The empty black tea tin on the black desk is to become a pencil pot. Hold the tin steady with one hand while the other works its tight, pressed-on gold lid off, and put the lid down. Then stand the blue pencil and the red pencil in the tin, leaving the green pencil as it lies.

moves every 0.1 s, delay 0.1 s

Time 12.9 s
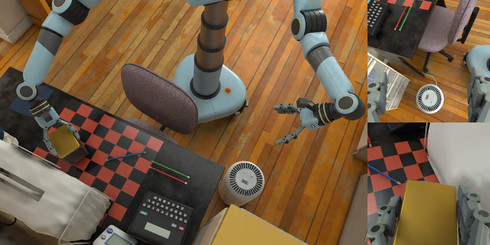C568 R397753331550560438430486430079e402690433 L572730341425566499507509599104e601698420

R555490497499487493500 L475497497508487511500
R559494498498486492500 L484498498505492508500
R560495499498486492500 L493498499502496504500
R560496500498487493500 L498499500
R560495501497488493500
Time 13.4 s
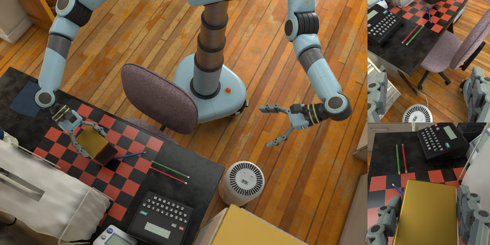C568 R427750330570552451447491415079e405696432 L565729340418558494492500600104e598702422

R560495501497488493500 L500500501
R560494501497488493500
R560494501497488493500
R560493502497489493500
R559492503497489493500
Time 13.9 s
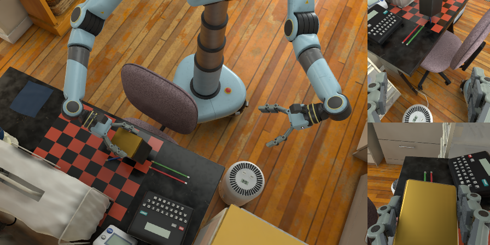C568 R458747331585540465465492407079e415707429 L565729340418558494493500600104e598702422

R559491503497489494500
R559491503497489494500
R559491504497490494500
R558490504497490494500
R558489504497490494500
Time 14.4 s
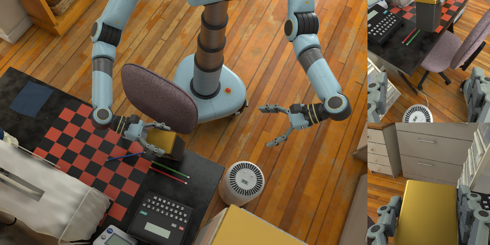C568 R489743333594529480483489402079e430718424 L565729340418558494493500600104e598702422

R558489504497491494500
R558490505497491495500
R558490505497491495500
R558490505497491495500
R557490505497491495500
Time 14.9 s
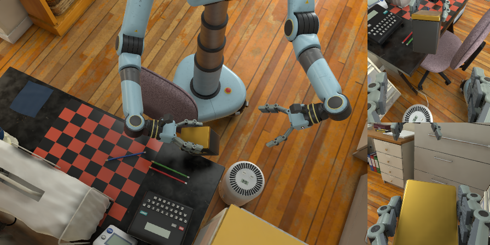C568 R519737336598519495498485401079e452726418 L565729340418558494493500600104e598702422

R556490506497492496500
R553490506498493496500
R542491505498494497500
R529493503498495498500
R515497502
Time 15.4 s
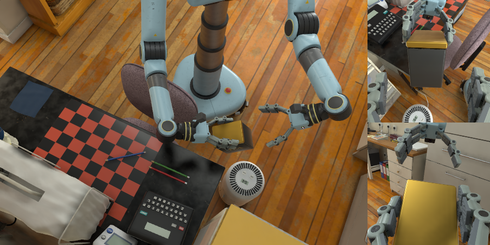C568 R544733338599513507509480402079e471726413 L565729340418558494493500600104e598702422

hold
hold
hold
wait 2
L497506500
L494513499
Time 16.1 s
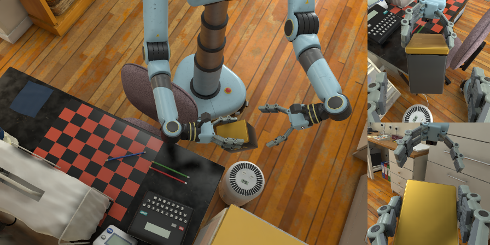C568 R545733338599513507510480403079e472726413 L565730340418558494493500600104e598702422

L489522498
L486527498
L484527499
L484521499
L486514499
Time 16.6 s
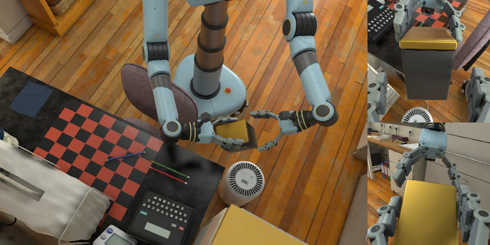C568 R545733338599513507510480402079e472726413 L558742339418557494493500600104e595701421

L489509499
L495505500
L498501500
hold
L500499501500500500460
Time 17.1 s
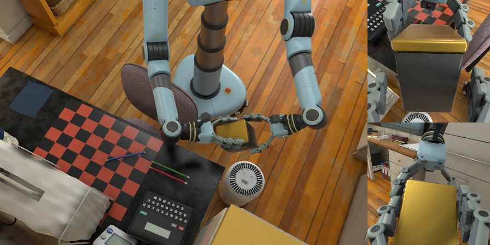C568 R545733338599513507510480402079e472726413 L554746338418558494493500600104e594700420

L500499501500500500460
L500500500500500500460
L500500500500500500460
L500499501500500500460
R500498501500500499500 L500499501500500500490
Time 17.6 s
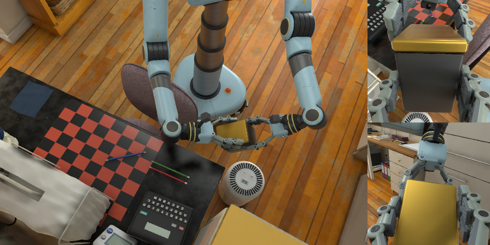C568 R545733338599513507510480402079e472726413 L554746338418558494493500600077e594700420

L500499501500500500490
R500499500 L500499500500500500490
hold
R500499500501501500500
hold
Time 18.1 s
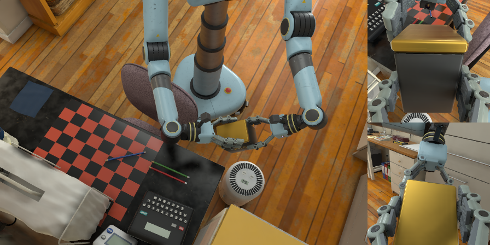C568 R545733338599512508510480403079e472726413 L554746338419558495493500600077e594699420

hold
hold
R498499500
R497497500
R496494500
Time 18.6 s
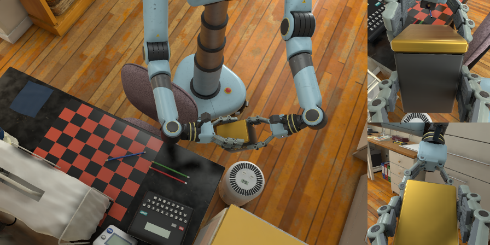C568 R545733338599512508510480402079e472726413 L554745338419558495493500600076e593699420

R495491500
R494490500
R494491500
R496493500
hold
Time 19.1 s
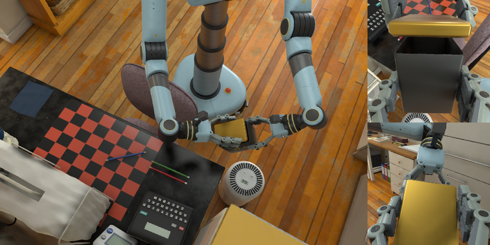C568 R542728338599512507509481402079e469726412 L554745338419558494493500600076e594700420

hold
R500499501
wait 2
R495498500
R488497501500501501500
R476501502500502502500
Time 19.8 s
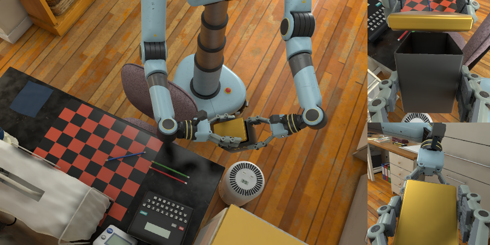C568 R541728338599512507509481402079e467726413 L554746338419558494493500600076e594700420

R465508504501503503500
R455516505501504504500
R450522506501505505500
R448525507501506506500
R448526507501506507500
